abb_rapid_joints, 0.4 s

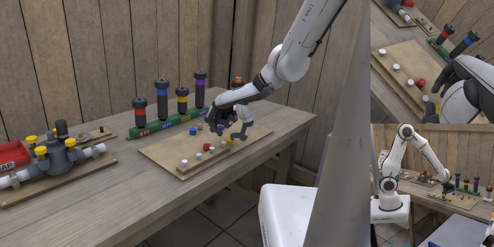R joints -15 17 129 70 36 -130, 489 249 832, 2 5 -100, 40 92 5, 12, tips 24 42 154, 25 89 156, 9 62 105, -14 57 93, -30 55 84. Torso joints 488. Base. Camera -270 280 1218, 90 12 -41, 13 -99 1
MoveAbsJ [-15.1,17.4,128.7,69.8,35.8,-130.2], vmax, fine, tool0;
g_MoveTo 11.9;
Set_thumb [24.1,42.2,154.0];
Set_index [24.7,89.1,156.3];
Set_middle [9.2,61.8,105.0];
Set_ring [-14.0,57.0,93.4];
Set_little [-30.0,55.1,84.3];
Set_torso [488.5];
Set_base [0.0,0.0,0.0];

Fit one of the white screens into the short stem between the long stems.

MoveAbsJ [-15.6,18.1,128.6,70.9,35.4,-130.8], vmax, fine, tool0;
g_MoveTo 10.5;
Set_thumb [24.2,44.0,154.3];
Set_index [24.5,89.4,156.7];
Set_middle [9.2,62.0,104.8];
Set_ring [-14.8,57.0,93.8];
Set_little [-29.6,55.1,84.8];
